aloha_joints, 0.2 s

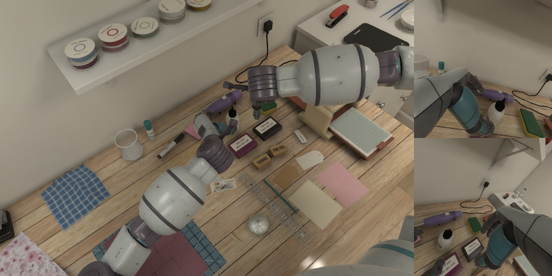R joints -17 121 55 117 70 -93 112, 712 -379 186, 1 1 -100, 52 -86 0, 55, tips 21 20 153, 30 96 154, 6 96 154. L joints 103 15 -74 103 23 -68 120, 786 -268 116, 20 -73 -65, -96 -27 1, 80, tips 21 -8 153, 30 -108 155, 5 -108 154. Torso joints 279. Camera 253 124 974, 49 -30 -82, -60 -80 -6
[1.804, 0.257, -1.293, 1.795, 0.404, -1.190, 2.086, 0.67, 0.021, -0.008, 0.153, 0.030, -0.108, 0.155, 0.005, -0.108, 0.154, -0.298, 2.105, 0.968, 2.038, 1.225, -1.626, 1.950, 0.46, 0.021, 0.020, 0.153, 0.030, 0.096, 0.154, 0.006, 0.096, 0.154, 0.279]

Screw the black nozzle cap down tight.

[1.813, 0.276, -1.278, 1.819, 0.430, -1.204, 2.072, 0.68, 0.022, -0.008, 0.153, 0.030, -0.109, 0.155, 0.006, -0.108, 0.154, -0.293, 2.097, 0.966, 2.043, 1.227, -1.624, 1.936, 0.46, 0.021, 0.020, 0.153, 0.030, 0.096, 0.154, 0.006, 0.095, 0.155, 0.279]
